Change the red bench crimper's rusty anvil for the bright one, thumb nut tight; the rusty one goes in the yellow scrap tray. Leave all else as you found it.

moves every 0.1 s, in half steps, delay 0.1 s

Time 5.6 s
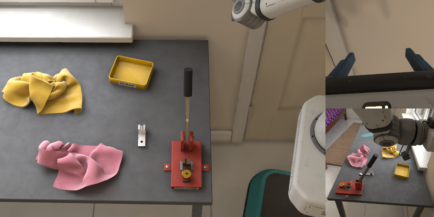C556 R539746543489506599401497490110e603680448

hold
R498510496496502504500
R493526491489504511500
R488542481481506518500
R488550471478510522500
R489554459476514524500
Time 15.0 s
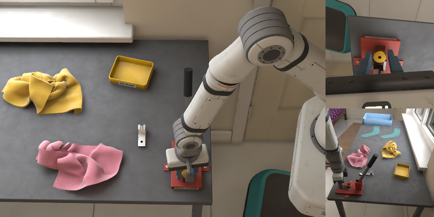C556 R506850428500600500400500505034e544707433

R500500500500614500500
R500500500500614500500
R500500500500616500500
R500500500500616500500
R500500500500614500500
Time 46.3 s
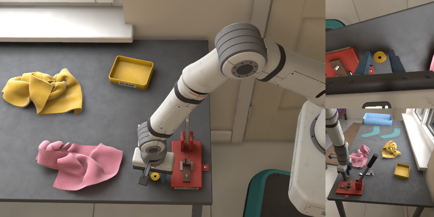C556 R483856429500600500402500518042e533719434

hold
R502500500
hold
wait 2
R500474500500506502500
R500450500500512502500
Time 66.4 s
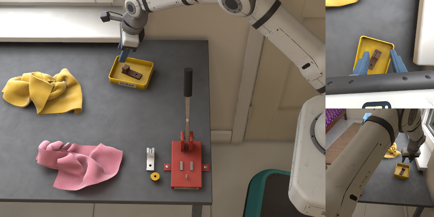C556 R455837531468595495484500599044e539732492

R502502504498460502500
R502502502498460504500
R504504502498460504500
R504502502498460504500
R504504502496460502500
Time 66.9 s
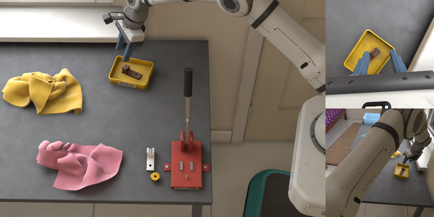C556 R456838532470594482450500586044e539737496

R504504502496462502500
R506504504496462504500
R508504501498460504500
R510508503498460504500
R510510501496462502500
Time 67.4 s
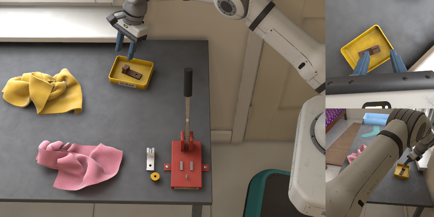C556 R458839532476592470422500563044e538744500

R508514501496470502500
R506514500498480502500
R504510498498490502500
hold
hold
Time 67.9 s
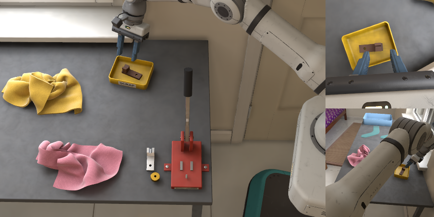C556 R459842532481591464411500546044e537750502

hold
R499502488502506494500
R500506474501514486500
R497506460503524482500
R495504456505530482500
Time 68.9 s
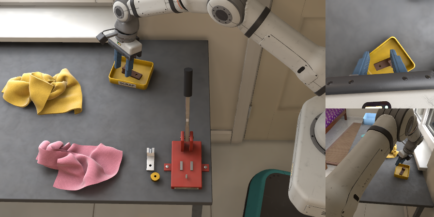C556 R456841515485596477439509578044e534738489

R490480455512538501500
R495478458512536501500
R497478458512536503500
R499480460510536503500
R501482458510536503500
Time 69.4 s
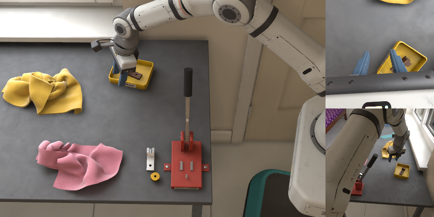C556 R454836504478597493468500595044e536725478

R503484460510536503500
R505486458510538503500
R507490457510538503500
R507492455510538503500
R506494453510538505500
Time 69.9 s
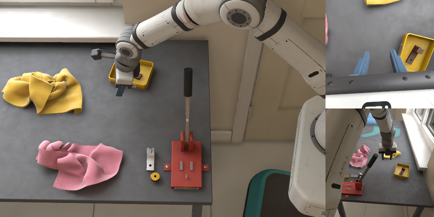C556 R455833493476597510501490599044e538717466

R506496451508538505500
R506498449508538505500
R506500449509538507503
R508502449507538509500
R510504449507538509500
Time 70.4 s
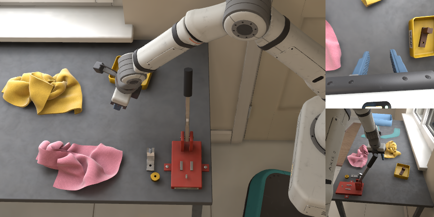C556 R457833480476594526535484592047e538714455

R516504451507538508500
R518506450509538509500
R520506454509538509500
R520506454509536511500
R523506458509536511500
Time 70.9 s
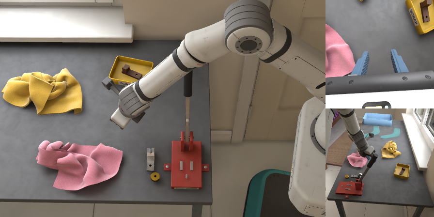C556 R461834468479589540564482574047e537714444

R525506460509536511500
R525508464509536511500
R525508466509536511500
R526508468511536513500
R526508470511536513500
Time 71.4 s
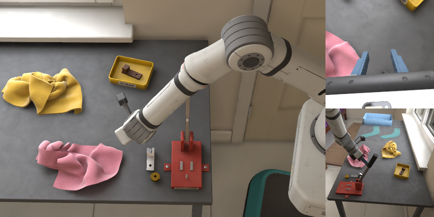C556 R468836458485583553586485548047e535716434

R526508470511536513500
R526510470509534513500
R528512470509534513500
R528512470511536513500
R528514470511534513500
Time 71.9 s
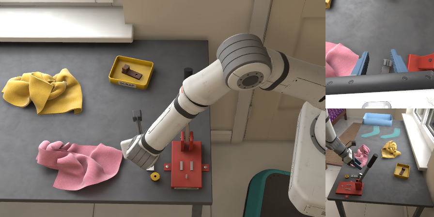C556 R474839450494576564598493518047e533721425

R528518472509532511500
R525518480507526509500
R519518488506520506500
R510512495504510504500
hold
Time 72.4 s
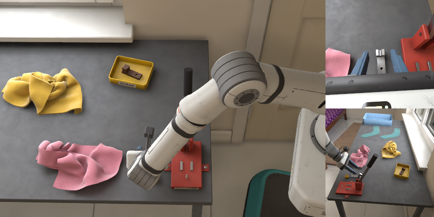C556 R480843446502572570600500497047e531726420

hold
hold
R499516508500498500490
R499532516500496500500
R499540518
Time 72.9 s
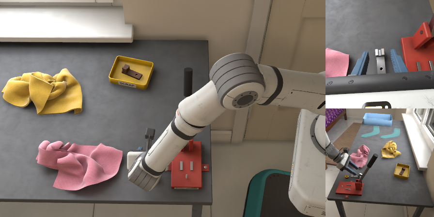C556 R480847447501572570600500498047e529728420

R501536516
R501528514
R501524512
R500514506
hold
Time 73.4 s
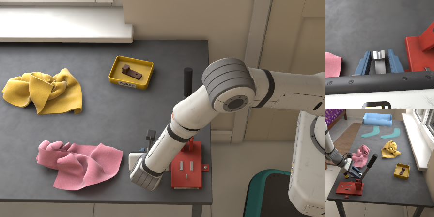C556 R480854450501572570600500499037e526733422

hold
R500500500500500500463
hold
hold
hold
hold
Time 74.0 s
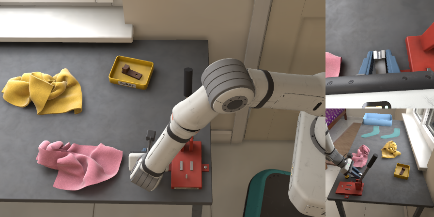C556 R480854450501572570600500499022e526733422

hold
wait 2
R502476500
R506452498
R523432486
R544428472
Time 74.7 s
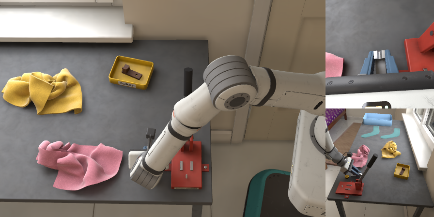C556 R480848450501572570600500499022e530726422

R565442455
R578464450
R589490461
R588508477
R567524491
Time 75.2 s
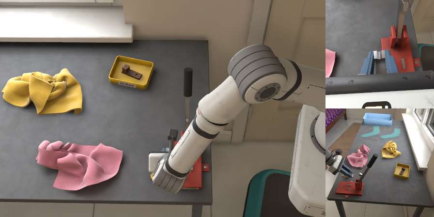C556 R499838440500572570600501499022e541715415

R538532499500502498500
R514524503
hold
R502500500
hold
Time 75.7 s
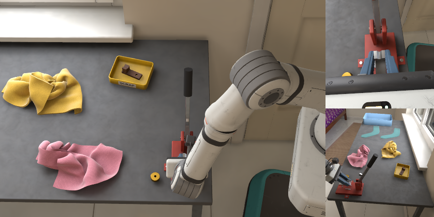C556 R506843440501572570600500498022e540716413

hold
R500510498
R502520496498500500500
R502524496
R500520500
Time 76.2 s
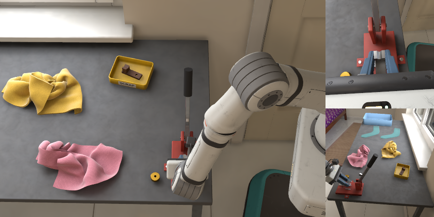C556 R506846439501572569600500498022e539719412

R500520500500500500500
R500518500
R500510500
hold
R502502500
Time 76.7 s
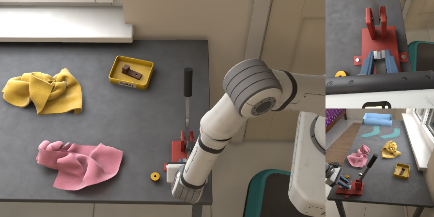C556 R506850439501572569600500498022e537721412

hold
R502502500500500500516
hold
hold
hold
hold
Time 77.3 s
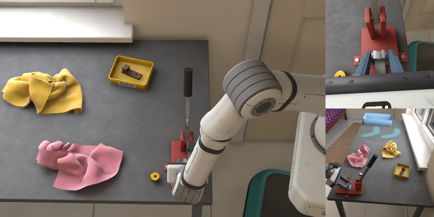C556 R507850439501572569600500498038e537722411

hold
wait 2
R497476492498498498500
R493454487498492496500
R489452485493480492500
R485466487491472487500
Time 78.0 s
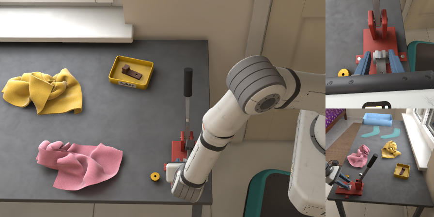C556 R506844437500573568600498502038e541716413

R481478489489468485500
R481486489489466485500
R483488491491464485500
R483490493491464485500
R483492493491466485500
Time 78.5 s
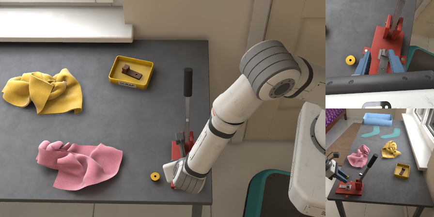C556 R501840434491580560594487533038e546710416

R483494493491466485500
R483494491491466485500
R485494493491466485503
R485496493489466485500
R485496493489464485500
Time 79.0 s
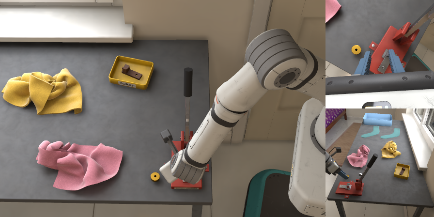C556 R497838433485586549576478561038e548706420

R485496493491464485500
R483498493491464485500
R483498493491464487500
R486498495491464487500
R486498497493464487500
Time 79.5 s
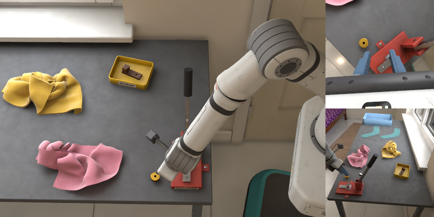C556 R493838431483592536550476584041e549704424

R486500497493464487503
R486500497493464489500
R488500495493464489500
R490502495493464489500
R490504497493462489500
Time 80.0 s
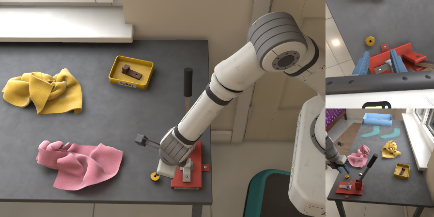C556 R489837430484596525517478596044e548704428

R490504499493462489500
R490504497495462490500
R490506497495462490500
R492506499495462490500
R492506501495462490500
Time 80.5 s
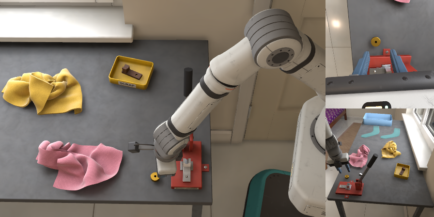C556 R487839429487598515482483597044e546705431

R492506499495462490500
R492508499497462490500
R494508500497462492500
R494506500495462492500
R494506500495462492500
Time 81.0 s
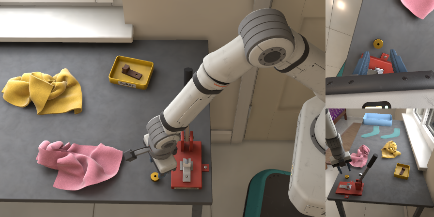C556 R485841429491599508450489586044e544708433

R494508500497462490500
R496510498497462490500
R496512498495462492500
R496514498495464492500
R496516500496470494500
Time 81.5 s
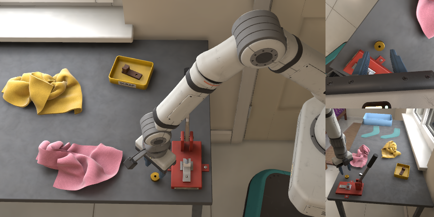C556 R483843429497600502423497564044e540711435

R500518500496480496500
R500512500498490498500
hold
hold
hold
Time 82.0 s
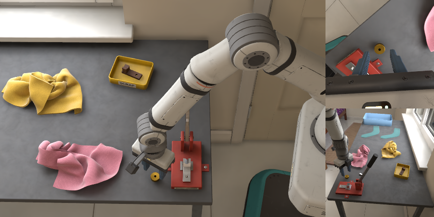C556 R483846429500600500416500554044e538713435

R502518500500500500492
R502536500
R500540500
R500530500
R502522500
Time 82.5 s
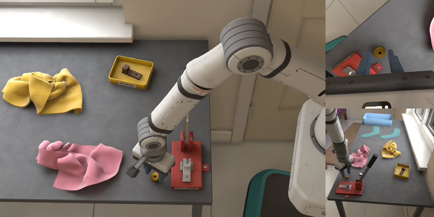C556 R483853429500600500416500553036e534717435

R500522500
R500514500
hold
hold
R500498500500500500464
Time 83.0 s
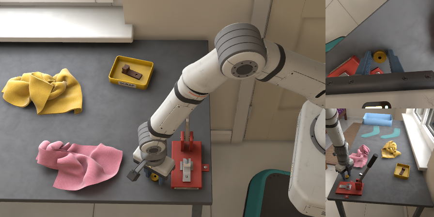C556 R483856429500600500416500554036e533719434

R500500500
hold
hold
hold
hold
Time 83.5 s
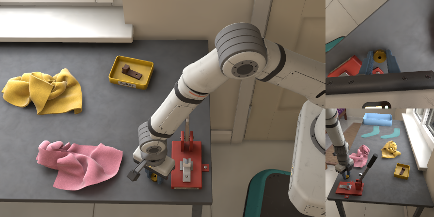C556 R483856429500600500416500554026e533719434

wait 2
R502474500500498500500
R504446500500494500500
R510432499500480500500
R516438499502468500500
R522454498502462500500
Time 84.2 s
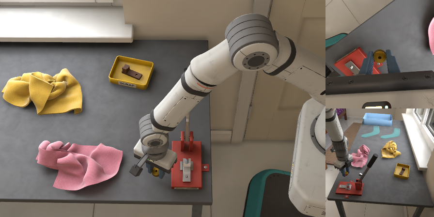C556 R485845429500600500409500542026e540711435

R526468500500460498500
R530482500500460498500
R530488500500460500500
R534492497500460500500
R534494499498460500500
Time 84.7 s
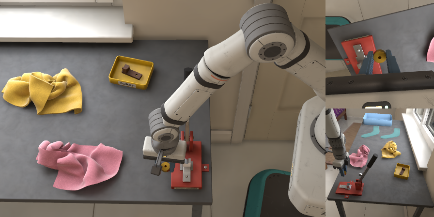C556 R493840428500600501400500507026e546705435

R534500499498462500500
R534504499500462500500
R534510497500460498500
R532512497500460498500
R530514500500462500500
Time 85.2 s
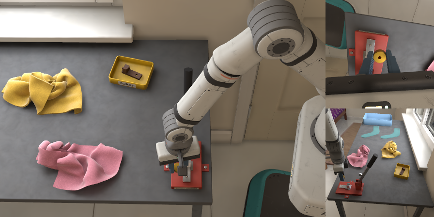C556 R501841428501600500404501472026e548703435

R526516500500464502500
R520520498500470500500
R514522499500478500500
R508514499
hold
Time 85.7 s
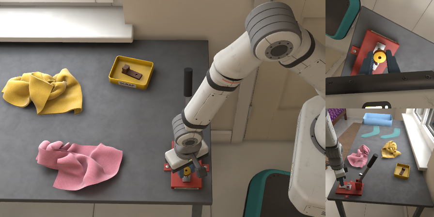C556 R506846428500600500413500451026e547704434

R500500500500500500500
R500500500
hold
R500506502
R498514502
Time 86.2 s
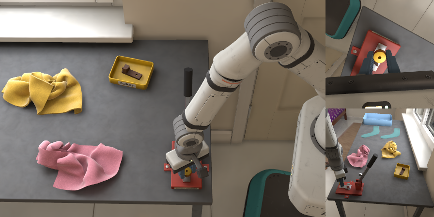C556 R506847428500600500413500451026e547705434

R498518500
R500514500
R500508500
hold
hold
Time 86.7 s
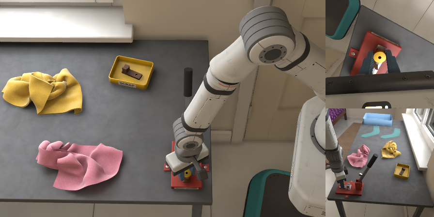C556 R506849428500600500413500451026e545707433

R500502502500544500500
R500502502500590500500
R500502502500612500500
R500502502500614500500
R500502502500614500500
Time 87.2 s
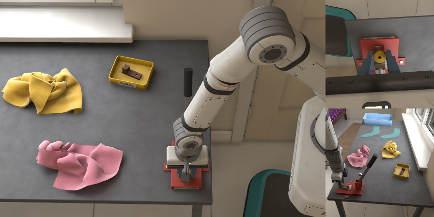C556 R506849428500600500402500518026e545707433

R500502502500614500500
R500502502500614500500
R500502502500616500500
R500502500500616500500
R500502500500616500500
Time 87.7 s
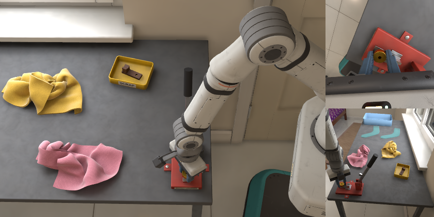C556 R506849428500600500464500593026e545707433

R500502500500614500500
R500502500500614500500
R500502500500614500500
R500502500500614500500
R500502500500614500500
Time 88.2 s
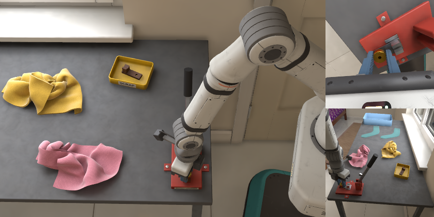C556 R506850428500600500560500580026e544707433

R500502500500616500500
R500502500500616500500
R500502500500614500500
R500502500500614500500
R500502500500616500500
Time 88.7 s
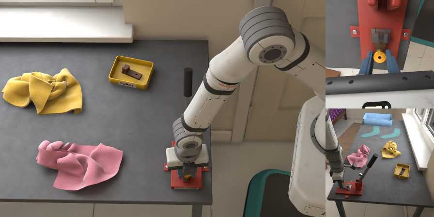C556 R506850428500600500600500492026e544707433

R500502500500616500500
R500502500500614500500
R500502500500614500500
R500502500500608500500
R500502500500570500500
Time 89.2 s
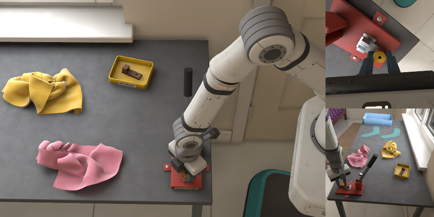C556 R506850428500600500547500412026e544707433

R500502500500528500500
hold
hold
R500502500500500500510
R500502500500500500508
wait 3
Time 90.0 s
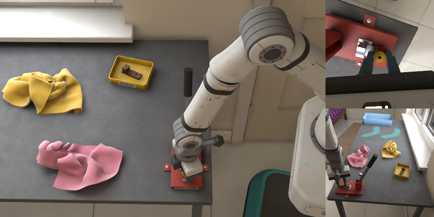C556 R506850428500600500536500407027e544707433

hold
R500500500500494500500
R500498500500456500500
R500500500500412500500
R500500500500390500500
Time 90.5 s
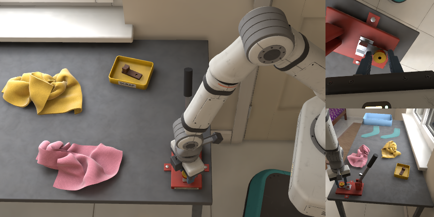C556 R506850428500600500570500429034e544707433

R500500500500386500500
R500498500500386500500
R500498500500386500500
R500500500500386500500
R500500500500384500500
